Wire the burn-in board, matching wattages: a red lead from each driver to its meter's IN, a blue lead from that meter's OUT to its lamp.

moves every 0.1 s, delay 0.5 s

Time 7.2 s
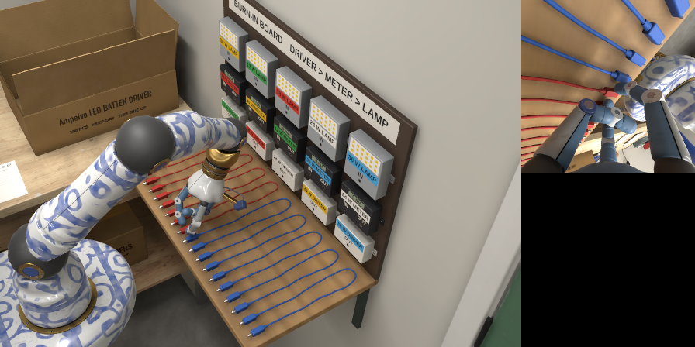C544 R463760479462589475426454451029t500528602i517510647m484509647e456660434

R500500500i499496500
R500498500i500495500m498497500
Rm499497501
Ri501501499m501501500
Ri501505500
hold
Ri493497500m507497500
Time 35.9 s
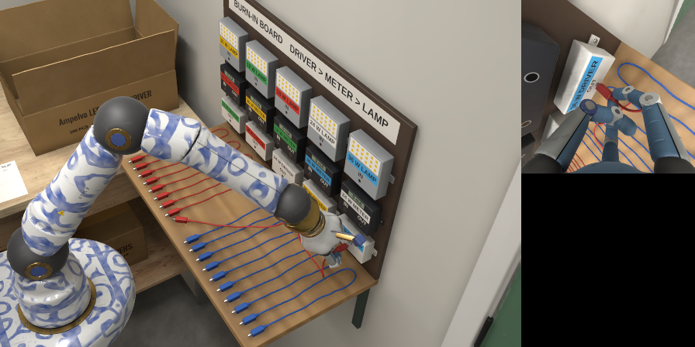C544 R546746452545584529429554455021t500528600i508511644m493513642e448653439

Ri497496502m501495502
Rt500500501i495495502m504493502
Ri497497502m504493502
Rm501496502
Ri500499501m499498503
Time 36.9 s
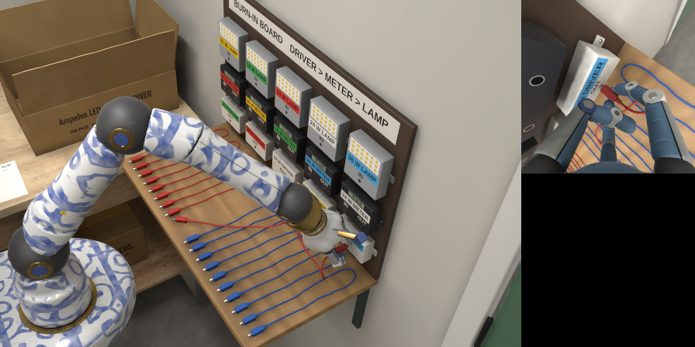C544 R548746453545584530429554455028t500528603i517511646m485510644e448654439

R495499496
hold
hold
hold
Ri494496501m507496500
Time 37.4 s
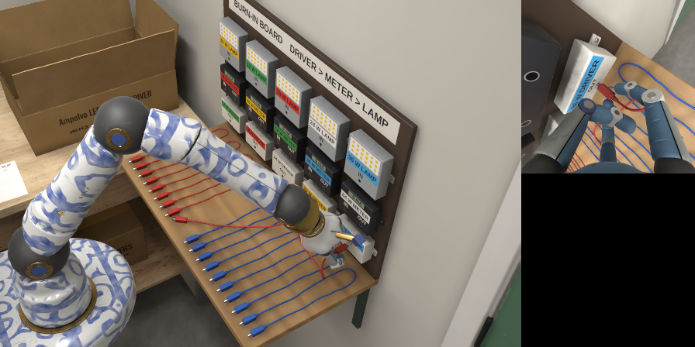C544 R546746452546584530429554455029t500528603i517510647m483510647e447653438

Ri487492493m514492493
Ri486492493m514492493
Ri487492492m513492492
Ri486494491m514494491
hold
Rt500500498i486496492
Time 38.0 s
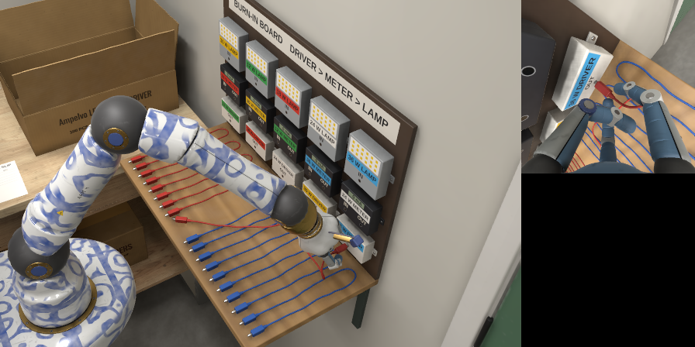C544 R545746451545584530429554455024t500528603i514508647m487508647e446652438

Rt500499497m513496493
hold
hold
hold
R503499502
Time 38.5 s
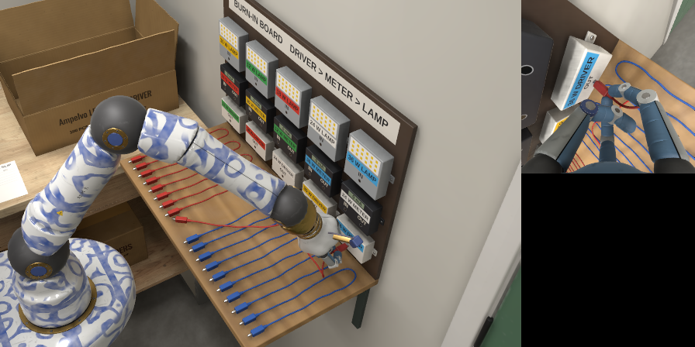C544 R545746451545584530429554455016t500528601i510503644m491503644e446652438

R505499504
R507499505499500499500
R508500506
R510501507t500501502
R510501508t500500499i486492492m510492494
R508501507i488493493m511492494
R505501506
R504502505i488491493
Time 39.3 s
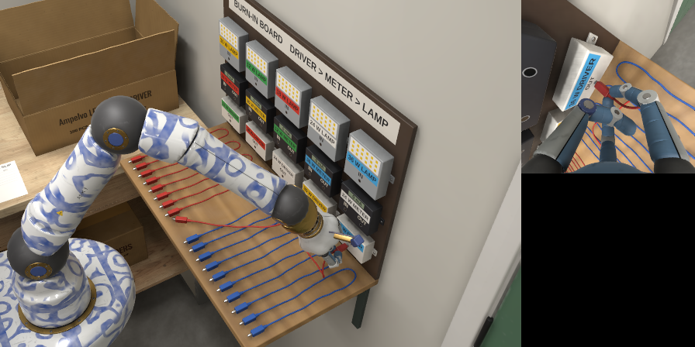C544 R546745451545584529429554455017t500527600i510506644m491506644e447653438

Rt500500501
hold
hold
R505500507
hold
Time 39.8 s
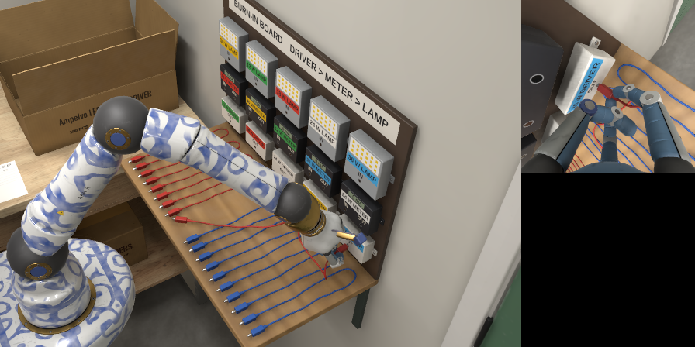C544 R547745451546584529429554454022t500527599i511510645m491510645e448653439

R506500508
hold
R505501506
R504501505
R503501505
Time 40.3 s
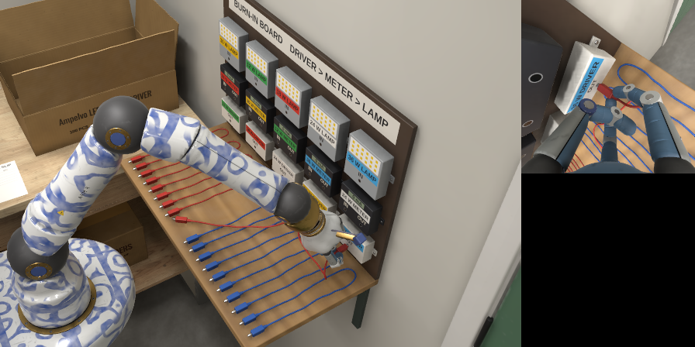C544 R547745452546584529429554454022t500527600i511510645m491510645e447653439

hold
R504501505
hold
hold
R505500506
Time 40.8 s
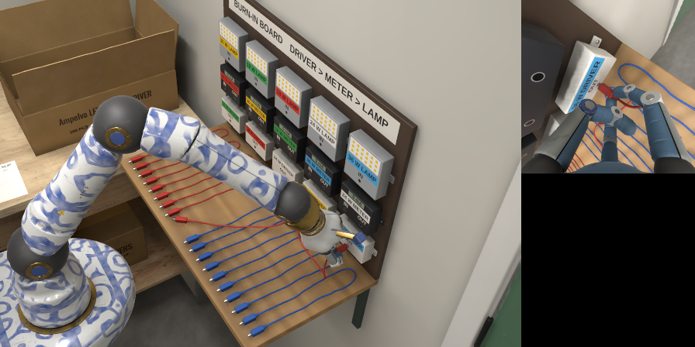C544 R547745452546584528429554454022t500527600i512511645m491511645e447653439

R505500507
R506499507
hold
R505501506
R503501505
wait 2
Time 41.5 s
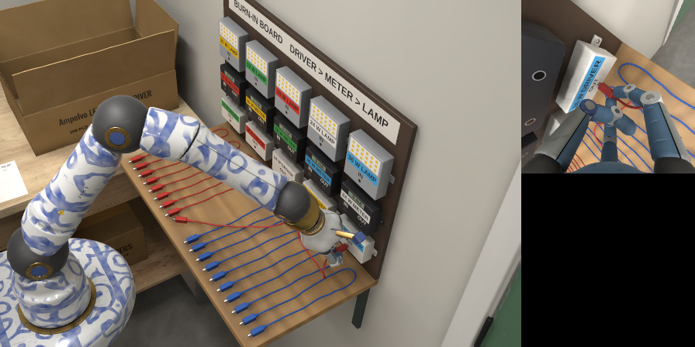C544 R546745452546584528429554455022t500527600i512511645m491510645e447653439

hold
Rt500501502i505503500m494504499
Ri507504499
R504502504m493503499
Rt500500498i506501499m492504500
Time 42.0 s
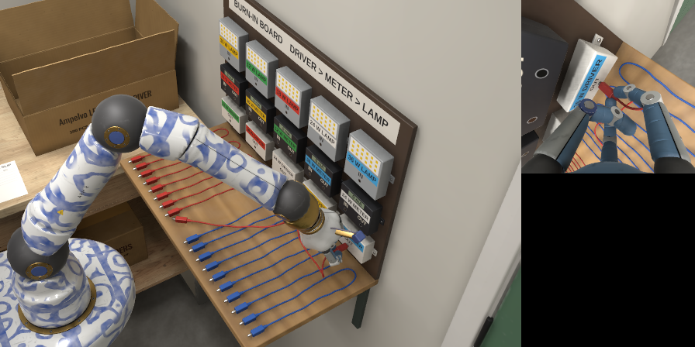C544 R546745452546584529429554454022t500527600i511511645m491510645e447653439

Rt500499498i500499501m497501501
Ri498497502m500498502
Ri497496502m501496502
Ri498496501m501496501
Rm501497501
Rt500501501
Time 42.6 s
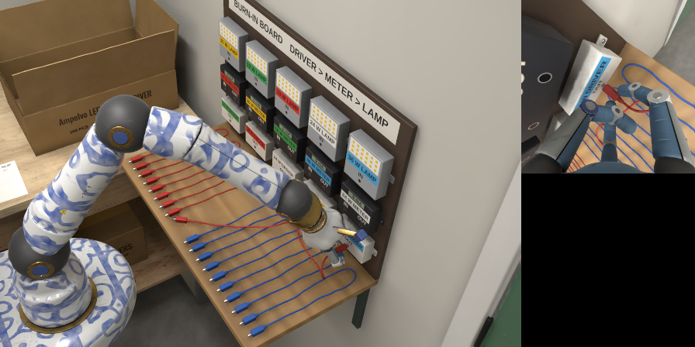C544 R548745454546584529429554454032t500528602i518515644m485513644e448653440

Rt500501502
Rt500501502
R499500499
R497500497t500500501
R495501494
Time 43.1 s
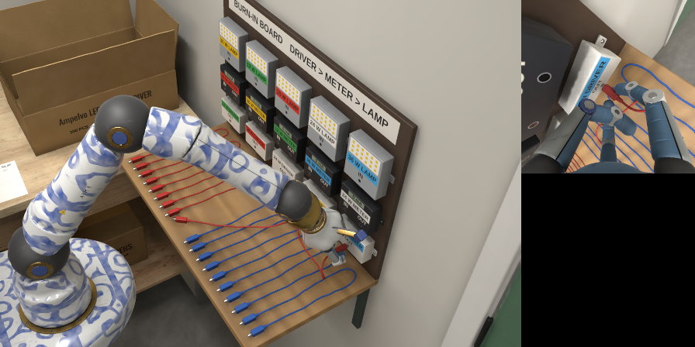C544 R547745454546584529429554454029t500527600i517511646m483511646e447653439

R495501494
R496501496
hold
hold
hold
Ri489493496m512493495
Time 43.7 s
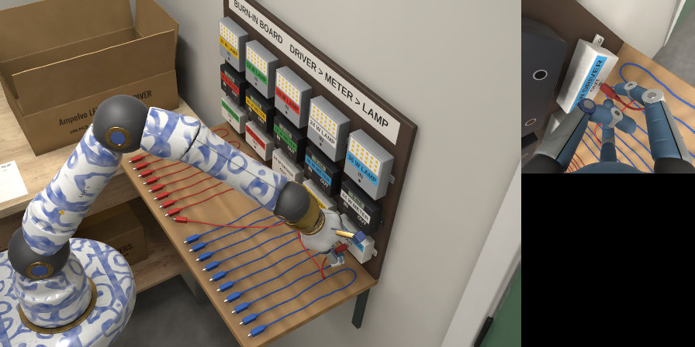C544 R546745452546584529430554454029t500528602i516510646m484510647e447653439

Ri487492494m513492493
Ri488492493m513492493
R500499500i487492492m513492492
Ri487494492m513493491
hold
Rm513495492
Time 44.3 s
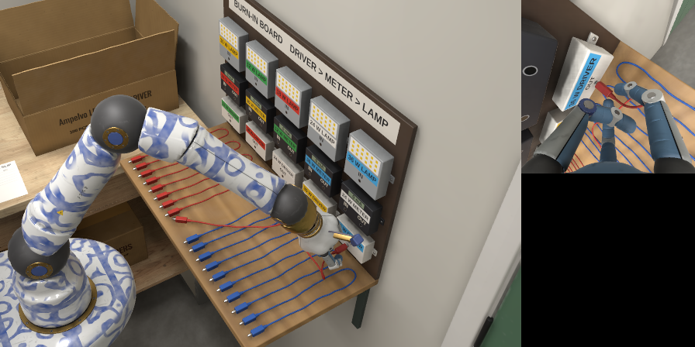C544 R545746451546584529429554454025t500528603i514509646m486508646e446652438

hold
Rt500499497i487497493
hold
hold
hold
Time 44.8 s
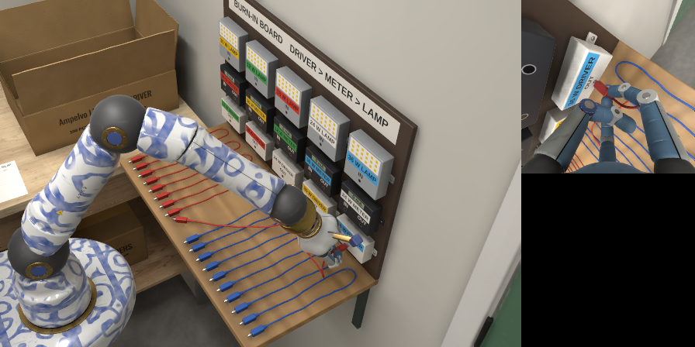C544 R545746451546584529429554454016t500528603i510503643m491503643e446652438

R503500502
R504500504501500500500
R505501505
R507501507
R508501508t500501502
R508501508
R507502507t500500499i490494494m511493493
R506501506i491493494
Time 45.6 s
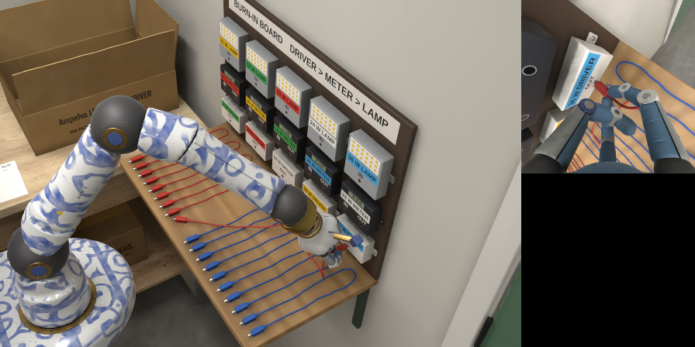C544 R545746451545584530429554455016t500527600i509504643m491504643e446652438

R506501506i490492494
Ri490491494m510492494
hold
hold
R504500503
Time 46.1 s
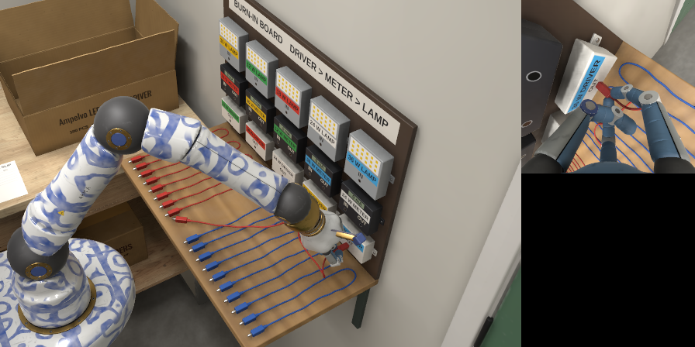C544 R547746452545584529429554455018t500528601i509508643m491507643e448653439

R502500501
hold
R502500502
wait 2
Ri504502499m495503499
Ri506504499m494504499
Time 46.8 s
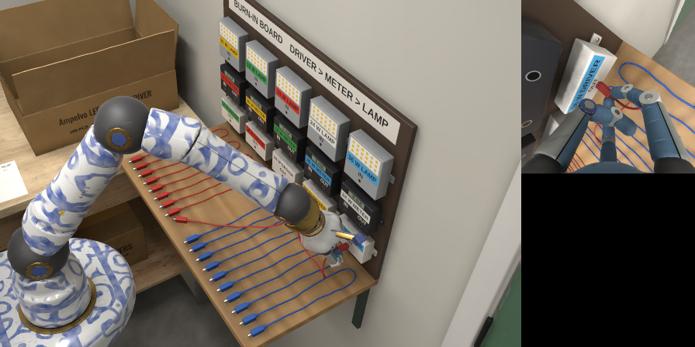C544 R546746452545584529429554455018t500527599i510508643m491507643e448653439

Ri506503499m493503499
Rt500500501i507502499m493503500
Ri507503499m496502500
Rt500501502i503501503m499501503
Rt500501502i497498502m502499502
Ri495496502m502499502
Rt500500501i497498502m501499502
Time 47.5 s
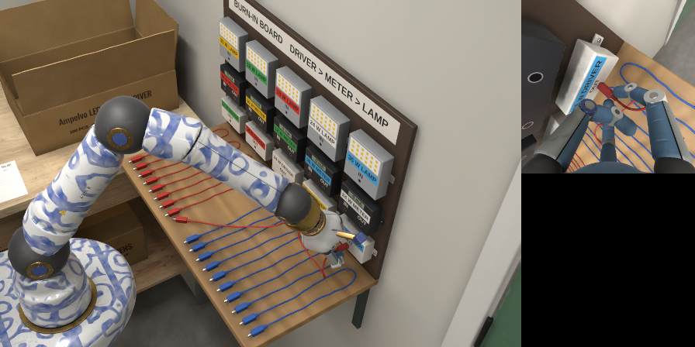C544 R547746453546584530429554455025t500528599i514510642m486509642e448653439

Ri500500503
hold
Ri500500501
R499499500
R496492498
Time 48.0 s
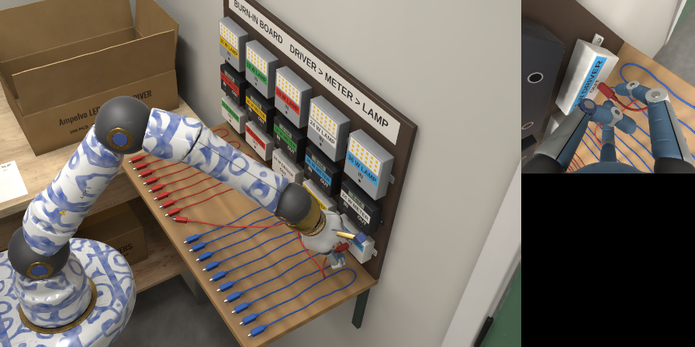C544 R547746453546584530429554455029t500529602i517510644m483510645e448653439

R492485496499499500500
R486482497496493499500
R481482500491486498500
R478485504485476496500
R475489508480467495500
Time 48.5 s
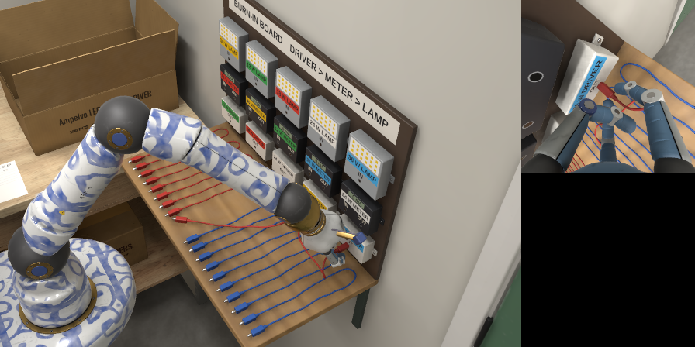C544 R547746453546584530429554455029t500528603i517510647m483510646e447653439

R474492510477460495500
R474494511476456496500
R474496512476453496500
R474497513477452496500
R474498513478451497500
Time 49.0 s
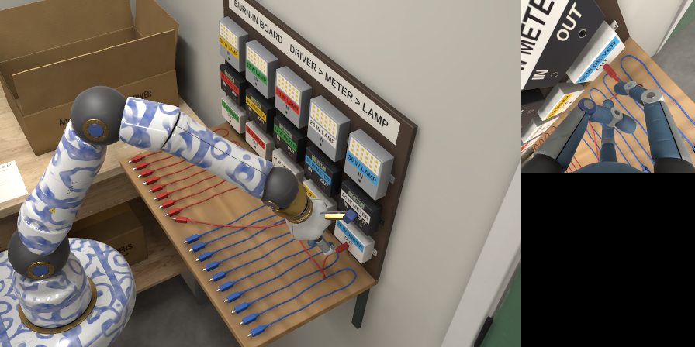C544 R538737453543586528447549431029t500528603i517510647m483510646e439648438

R475498514480451498500
R475499514481450500500
R474499514482450500500
R474500514484449501500
R474500513485449502500
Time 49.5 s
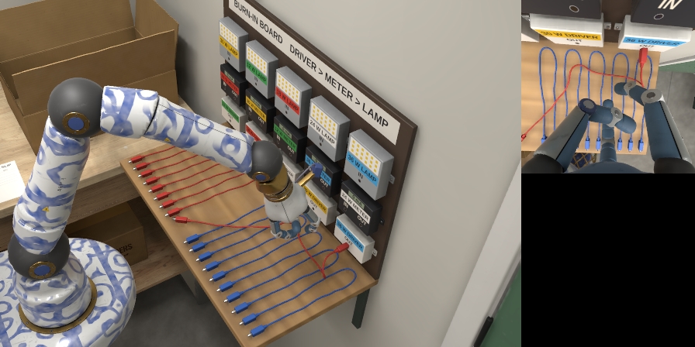C544 R524735459531593520523513404029t500528602i517510647m483510646e431644437

R475501513487449503500
R475501514488449503500
R475501514490448504500
R475501514491447505500
R475502514492447506500
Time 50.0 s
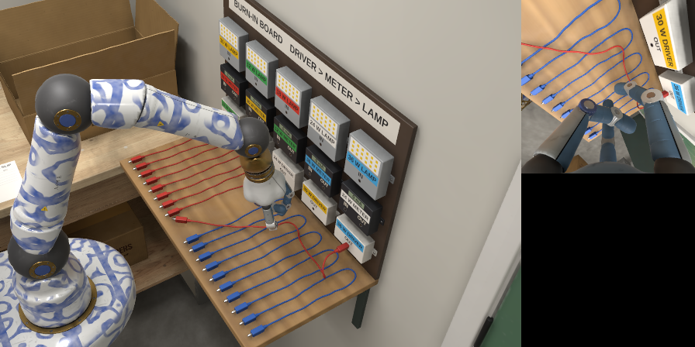C544 R510735465518598512591488460029t500528602i517510647m483510646e426642437

R475503514493447507500
R475503514495447508500
R475503514497448508500
R475503514498448509500
R474504513499448510500
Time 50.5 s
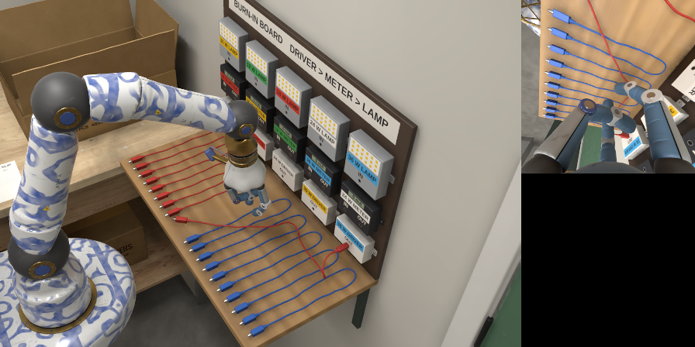C544 R497735471506600504590492543029t500528603i517510647m483510646e425642438

R475504513501448511500
R474505513502448512500
R474505513504448513500
R475506513505449514500
R475507512506449515500
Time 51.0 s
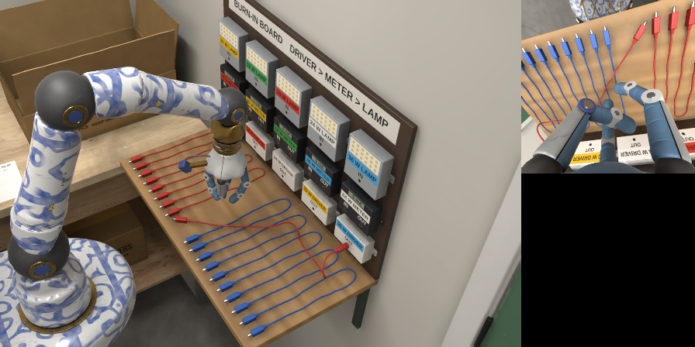C544 R484737478493600496517505598029t500528602i517510647m483510646e425642440

R475508511508449515500
R475509511509450516500
R475510510510451517500e517508502
R476512509511453517500
R477514506512457517500
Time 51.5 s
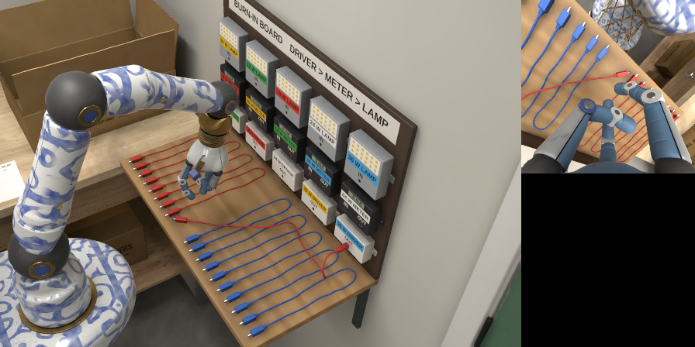C544 R469739485478597486425492565029t500528602i517510647m483510646e429644442

R481515503511465514500
R487514501508475511500
R493508500505487506500
hold
R499500499
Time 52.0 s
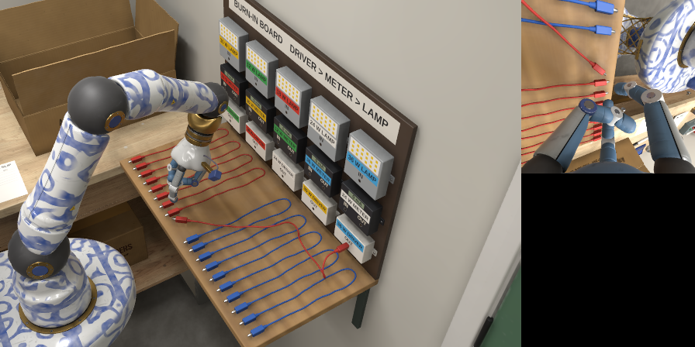C544 R455745490466591478409462482029t500528603i517510647m483510646e436647444

R500500499500500500500
hold
R501501501
R506511505
R511520509
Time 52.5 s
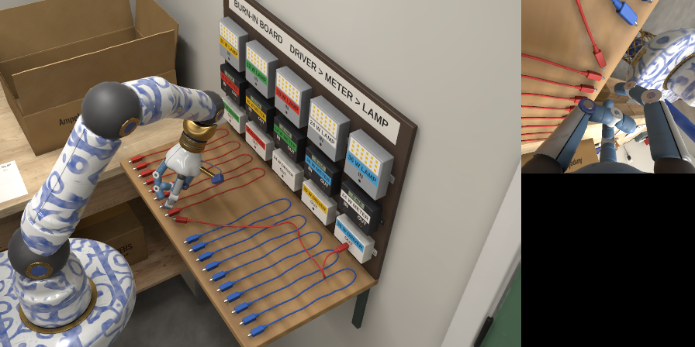C544 R450749490462589476425454451029t500528603i517510647m483510646e441650445

R511522509
R507518506500500499500
R503514502
R501510501
hold
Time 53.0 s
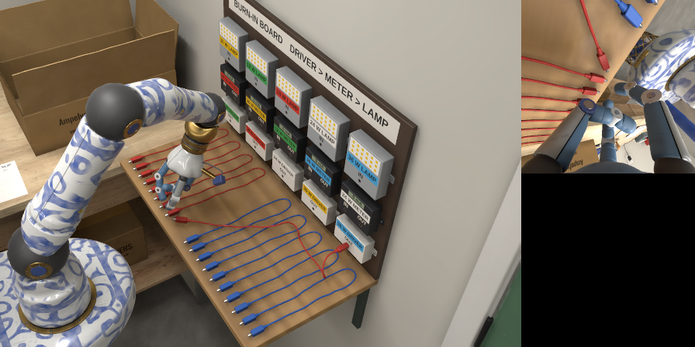C544 R451751491461589476425454451029t500528602i517510647m483510646e443651445

R500501500
hold
hold
R500500500500499500500
R499500500500498500500
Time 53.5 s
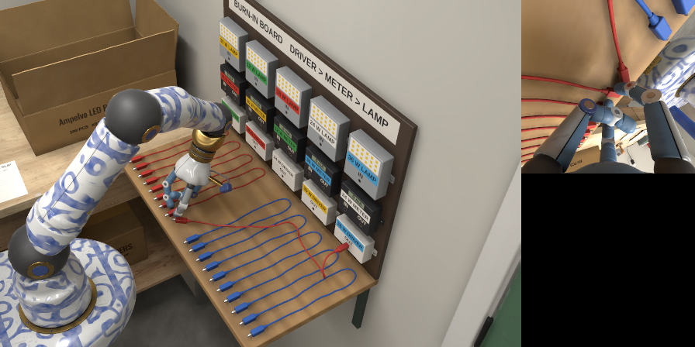C544 R455760493462589475425454452029t500528603i516510647m483510646e449657449

hold
hold
hold
Ri488493495m511494496
Ri487492493m513493493
Ri487492493m513493493
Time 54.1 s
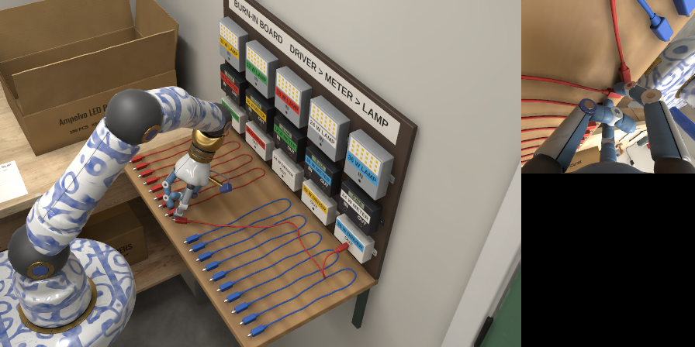C544 R454760493462589475426455451028t500528603i516510647m483510646e449657449

Ri486494492m513494492
Ri486496492m515496492
Ri486498493m515498492
Ri487499493
Rt500499497
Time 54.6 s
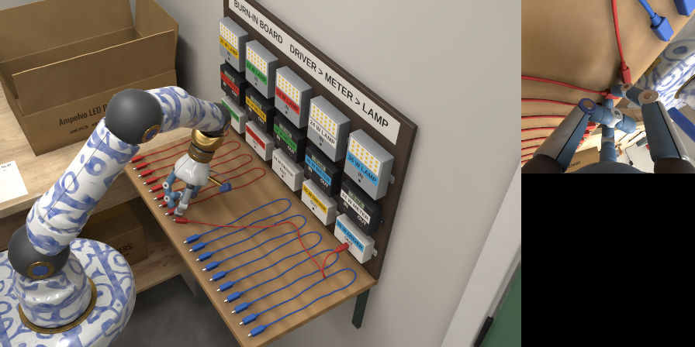C544 R454760493462589475426455450021t500528603i512505645m488506645e449657449

hold
hold
hold
R501494500499502499500
R503485499499505498500
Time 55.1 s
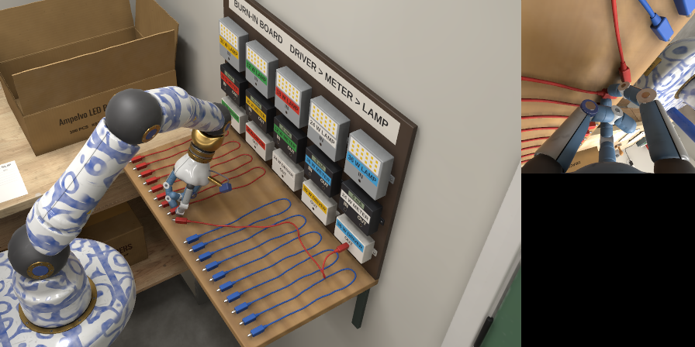C544 R454760493462589475426455450018t500528603i511502643m489503643e449657449

R509475496498512493500
R515468492496521488500
R523469489494533484500
R529473487495543480500
R534479485496548479500
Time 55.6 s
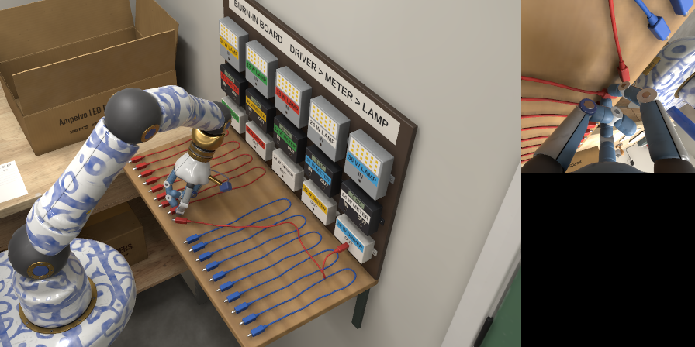C544 R455759493463589475425455452018t500527600i511502643m489503643e449657449

R535484484498549480500
R537488485501550482500
R538490485503550483500
R538493485505550485500
R539496486508551486500
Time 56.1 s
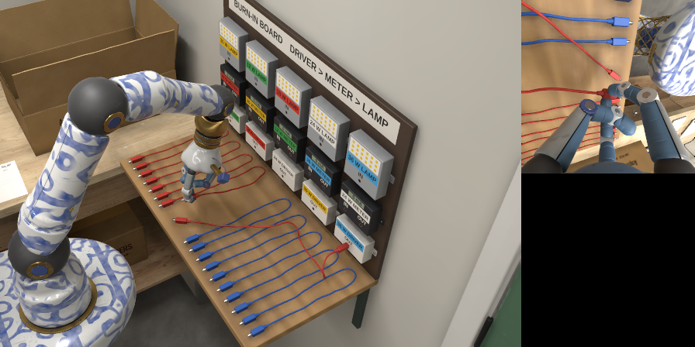C544 R466745489477596485403477503018t500527600i511502643m489503643e436647444

R539498486510551488500
R540499486513550489500
R540502487515550490500
R540504489518550492500
R539507491520549494500
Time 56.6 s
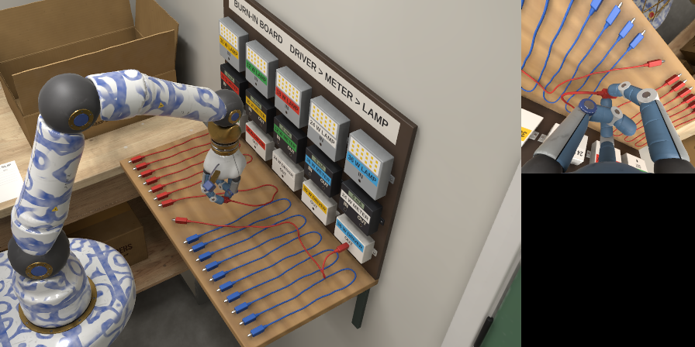C544 R486740482500600500440500580018t500527600i511502643m489503643e427643439

R540509493522547495500
R537512496522542496500
R532513500520535497500
R522512503515525498500
R513509503510516499500
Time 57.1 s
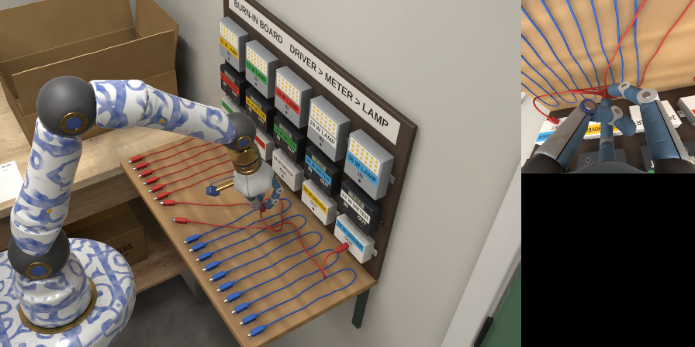C544 R508740476523596516524479595018t500527600i511502643m489503643e427642436

R505505503506508499500
hold
hold
hold
R505500504500502499500
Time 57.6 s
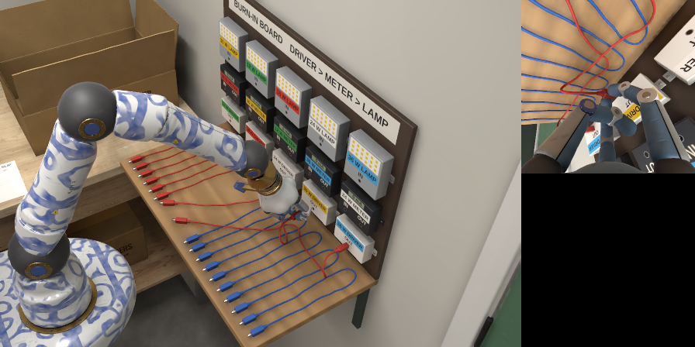C544 R524746476540588525571453552018t500527600i511502643m489503643e434645437

R510499507501503499500
R511500508501502499500
R510500506499501499500
R507501506493501496500
R506501507489500493500
